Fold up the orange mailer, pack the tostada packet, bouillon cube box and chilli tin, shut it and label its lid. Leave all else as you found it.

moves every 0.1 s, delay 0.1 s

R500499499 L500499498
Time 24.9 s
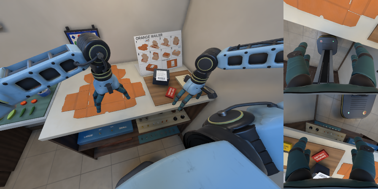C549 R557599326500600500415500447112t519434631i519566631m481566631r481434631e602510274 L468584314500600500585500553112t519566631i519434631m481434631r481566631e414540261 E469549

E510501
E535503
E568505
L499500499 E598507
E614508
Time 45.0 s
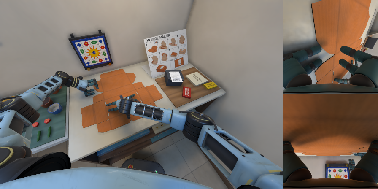C552 R466641343471575559410500456112t518405613i519595612m481595613r481406613e552591283 L416639370564573524566432530039t519528612i519473612m481472612r481528613e394575286 E508552

L507500504i500498501
Ri500498501 L507499504500500500500
L506497503i500498502
Ri500498501 L506495503
L505495502
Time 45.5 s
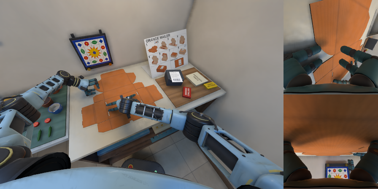C552 R466641343470575559410500456112t518405612i519594613m481595613r481406613e553591283 L417639371563574525567432531040t519528612i519471613m481472612r481528613e395574287 E508552

L504495502
L503497501
Rt503507505i500500499 L500500499i500502498
L498503498i500503498
Ri500501499 L498507498500501500500i500503497
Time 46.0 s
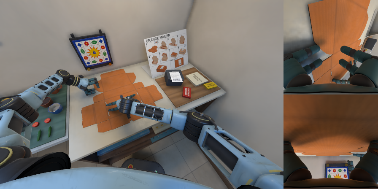C552 R466641343470575559411500455112t518405613i519594613m481595613r481406613e553591283 L417638371563574525567432531043t519528612i519469615m481472612r481528613e394574286 E508552

L499508498499501501500
Rt503505504 L501506500i500502498
L503503502
L506501504500500500500
L507500504501500499500i500499501m500499501
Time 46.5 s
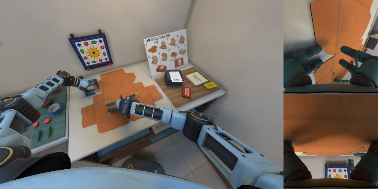C552 R466641343471575560410501456112t519407614i519595612m481595613r481406613e552591283 L416640371563574524567433531039t519528612i519473611m481472612r481528613e394575286 E508552

Rt503505504 L508500504504500498500
L508499504507500499500i500499501
L508498503511499502500i500499501m500499501
Ri500499501 L507496502514497504500i500499501
Rt502505504i500499500 L507496502516495506500i500499501m500498501
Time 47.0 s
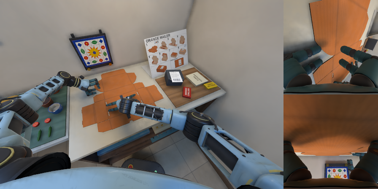C552 R466641343471575559411500455112t519406613i519595613m481595613r481406613e553591283 L418639372562573529567432528040t519528612i519472612m481473612r481528613e393575285 E508552

L507496503515493507500
L507497503515492508500
L506498504514491508500i500501499
Ri500501499 L505498505514490509500i500502498m500498501
L505499506513488510500
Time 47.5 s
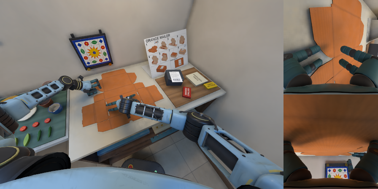C552 R466641343470575559410500456112t519406613i519593614m481595613r481406613e553591283 L419638373550572549572435522042t519528612i519470614m481472612r481528613e385571275 E508552

L505499507513487511500
Rt502504504i500501499 L504499506512487510500
L506499505510487508500e499494501
L507499505507487505500e501506498
Rt502506505 L508498506505487503500m500496502e505524494
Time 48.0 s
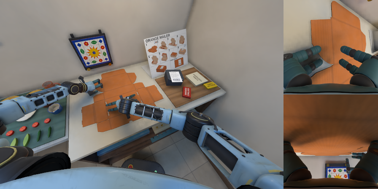C552 R465641343470575559410500456112t519404612i519594613m481595613r481406613e552591283 L419638375528569567578443526040t519528612i519472612m481473612r481528613e383567273 E508552

L506499507504485502500i500499501e511547485
L502499508504480503500e522566480
Rt502506505 L497501510502475502500e536578480
Rt502506505 L488502510499468500500m500499500e550579484
L483503508496464498500e563574492
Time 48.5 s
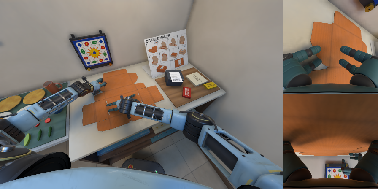C552 R466641343471575559410500456112t519405612i519595612m481595613r481406613e553591284 L423637378514566573575445536041t519528612i519471613m481470614r481528613e388584269 E508552

L482504507494462496500m500500499e574564502
Ri500499501 L485505504493466496500m500501498e572548509
L491505501495476497500m500501498e552529509
Rt502506505i500498501 Lm500501498
hold
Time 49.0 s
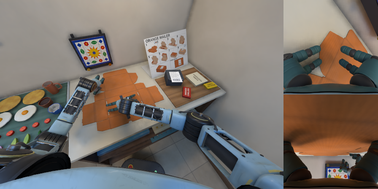C552 R466641343471575559410500456112t518405613i519596611m481595613r481406613e552591283 L415637380482572567548446570041t519528612i519471613m481471613r481528613e412607269 E508552

Ri500498502 Lm500500499
hold
Lm500499500
Ri500497502
Lm500499501
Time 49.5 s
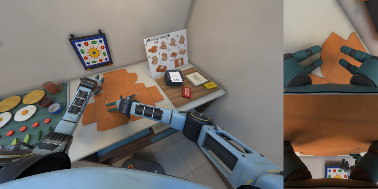C552 R466641343471575559410500456112t518405613i519596611m481595613r481406613e552591283 L415638380479572566544447573041t519528612i519471613m481472612r481528613e415608269 E508552

L500501501
hold
hold
Rt503507505
Ri500498501
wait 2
L503500496502519500500e496504486
Rt503505504 L506498491504538499500e484501476
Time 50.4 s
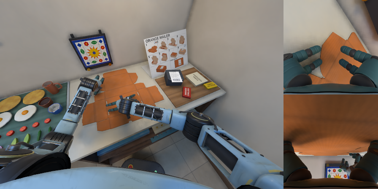C552 R466641343471575559410500455112t519407613i519594613m481595613r481406613e552591283 L415638380479572566544447573041t519528612i519471613m481471613r481528613e415608269 E508552

L509496487506553499500
L508495486507557497500
Rt502505504 L504495487501550490500m500499500
Ri500499501 L498496488490541482500
L489492489477531477500
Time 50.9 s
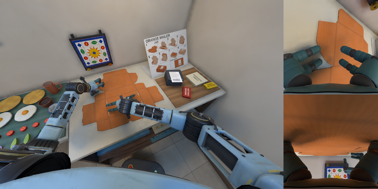C552 R466641343470575559411500455112t519406613i519594613m481595613r481406613e553591283 L420638376524570568576443532041t519528612i519471613m481472613r481528613e404604263 E508552

L482488489467526475500
L482489489469519479500
L488496492479512486500
Ri500497502 L495502494
hold
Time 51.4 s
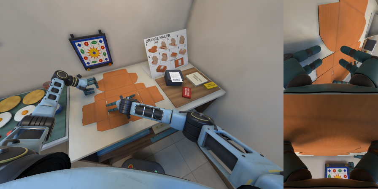C552 R466641343471575559410500455112t519406613i519595612m481595613r481406613e553591283 L415636371560574531568433529041t519528612i519471613m481472613r481528613e402591282 E508552

Ri500497502
hold
hold
Rt503505504 L501501502
L505501508500503500500
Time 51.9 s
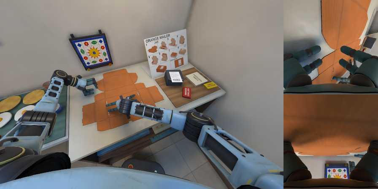C552 R466641343470575559411500455112t519406613i519594613m481595613r481406613e553591283 L415637370564573524566432531041t519528612i519471613m481472613r481528613e403589284 E508552

L509501513500506500500
L510505513500506500500
Rt502505504 L508509508
Ri500499501 L505509504
L504507503
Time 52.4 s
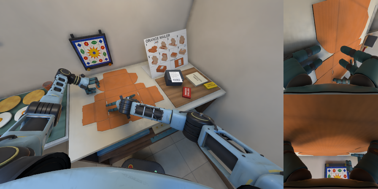C552 R465641343470575559411500455112t519406613i519594613m481595613r481406613e552591283 L417639373566573520568431527041t519528612i519471613m481472613r481528613e407585292 E508552

L505504503
L506503504
L507502504
Ri500497502 L507501504
Rt502504504 L507499504
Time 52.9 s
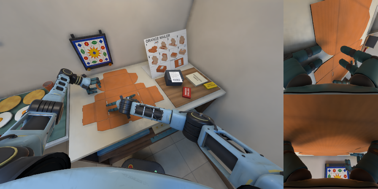C552 R466641343471575559410500455112t519406613i519595612m481595613r481406613e553591283 L419640375565573520568432527039t519528612i519473612m481472612r481528613e409584294 E508552

L507498503i500498502
L506496503
L504495501
Rt502508507
Ri500501500 L502497500
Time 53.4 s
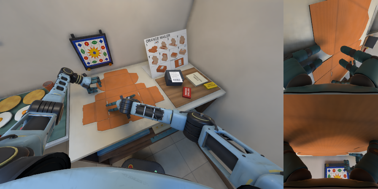C552 R466641343469575559411499455112t519403610i519593614m481595613r481406613e554591283 L420639375565574521568432527042t519528612i519470614m481472612r481528613e410585293 E508552

Rt502509508i500501499 L499500498
Rt502508507 L497503497i500502498
Rt502508507 L496507497500501501500
L497508498i500502498
Ri500497502 L500506501500500502500i500501499
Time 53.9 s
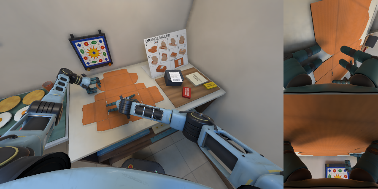C552 R466641343471575559410500456112t519405612i519596612m481595613r481406613e552591283 L419639374565574520569432527040t519528612i519472613m481472612r481528613e409585293 E508552

L504503503500500501500
L507502504500500500500i500498501
Ri500497502 L508501504501500498500
L508501503504500498500i500498502m500499501
Rt501509507 L508500503507500499500i500497502
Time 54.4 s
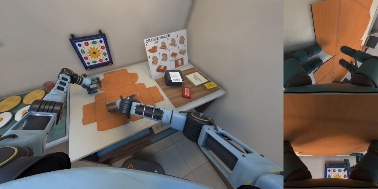C552 R466641343470575559411500455112t519405612i519594613m481595613r481406613e553591283 L419640375564574520569433527039t519528612i519473611m481472612r481528613e410584294 E508552

L508499502511499501500m500499501
Ri500499500 L508498501514497503500
L507497501514496504500i500499501
Rt502508506i500500499 L507497502512495504500m500498501
L507498502511495504500i500501499
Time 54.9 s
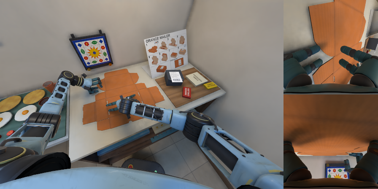C552 R466641343470575559410500456112t518406613i519593614m481595613r481406613e553591283 L421639376559573534571433520043t519528612i519469614m481472612r481528613e406592284 E508552

Rt502507506 L507499503510494504500m500498501
Ri500501499 L506499503510494504500i500503498
Rt503507505i500501498 L506499503510494504500
Rt503507506i500502498 L505499504510494505500i500503497
L505500505510493506500i500503497
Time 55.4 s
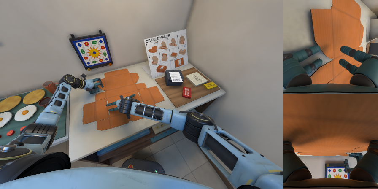C552 R466641343470575559410500456112t518406613i519593614m481595613r481406613e553591283 L422638376550571549574435518042t519528612i519470614m481472613r481528613e403598275 E508552

L505500506510492506500
Ri500502498 L505500506510491506500i500502498m500498501
L505500506510491507500
L504500505509490507500i500499501
L503500505507488506500
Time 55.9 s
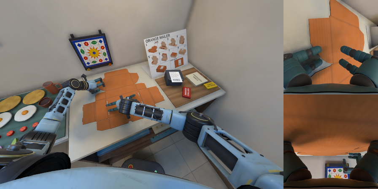C552 R465641343471575559410500456112t518406613i519594613m481595613r481406613e552591283 L422638378537568563578441519039t519528612i519473611m481472612r481528613e403601268 E508552

L503501505505486504500e505508492
L503501506503484503500e508508495
L502501506503483503500
Rt503507505 L502501507502483503500
L502501508502482502500
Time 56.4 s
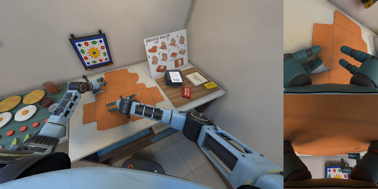C552 R466641343471575559410500456112t519406613i519594613m481595613r481406613e552591283 L422638380519567572577444532040t519528612i519472612m481472612r481528613e405604265 E508552

Rt503506505 L500501508500480500500m500497501
L498501509499478499500m500498501
L496501509497477498500
Rt503505504 L495501509496476497500
L494502509496475497500e536509516
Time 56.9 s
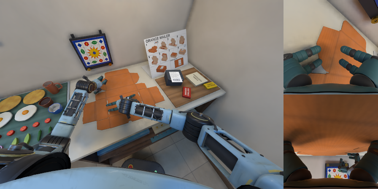C552 R466641343471575560410500456112t519406613i519595612m481595613r481406613e552591283 L420638382498569572565446553040t519528612i519472612m481471613r481528613e413609267 E508552

L494502508496476497500e540508516
L496502506497483498500e532506512
Rt502505504 L499502505499490498500
Lm500500499
Rt502504504 Lm500501499
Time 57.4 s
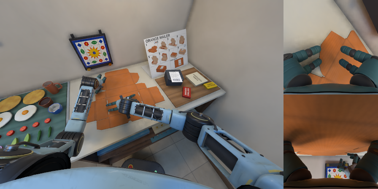C552 R466641343471575560410500456112t519406613i519595612m481595613r481406613e552591283 L418638383483573566549448570040t519528612i519472612m481470614r481528613e425611272 E508552

hold
Ri500500499 Lm500501498
L501501503502502500500m500501498
L504500499503518499500e493503489
Rt503507506 L507499494505537499500m500501498
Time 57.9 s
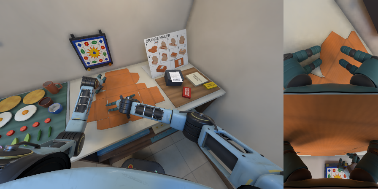C552 R465641343470575559411499455112t518404611i519593614m481595613r481406613e553591283 L418638383483573566549448570040t519528612i519472612m481471613r481528613e426611272 E508552

Ri500503497 L509497489507551499500m500501498
Rt503508507 L508495486507556497500
Ri500503497 L504495486500550489500m500499500
L498495487489541482500m500499501
Rt502508506 L491492489479531479500
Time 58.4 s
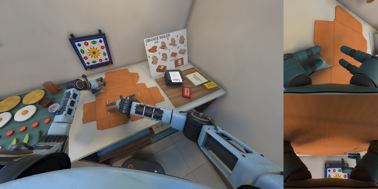C552 R465641343470575559411500455112t519405612i519594613m481595613r481406613e553591283 L422638379532570564577442525040t519528612i519472612m481473611r481528613e413608267 E508552

L485489490472524480500m500499501
L482487490469519482500
L485493492475513487500
L492501494
Rt502505504 L497505495
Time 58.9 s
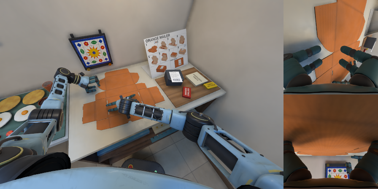C552 R466641343471575560410501456112t519407614i519596612m481595613r481406613e552591283 L418636375563573527569432524040t519528612i519472612m481472612r481528613e408590288 E508552

hold
Rt503504504
Rt503504504i500499500
hold
hold
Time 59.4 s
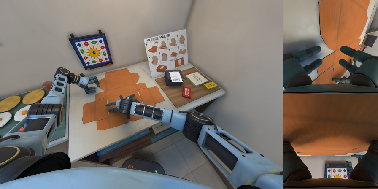C552 R465641343470575559411500455112t519405612i519594613m481595613r481406613e553591283 L417637373565573521568432526040t519528612i519472612m481472612r481528613e409587291 E508552

Rt502507506i500502498 L504500506500502500500
L507501510500504500500
Rt502508507 L508505510500504500500
Ri500502498 L507509506
Rt502508506 L505509503
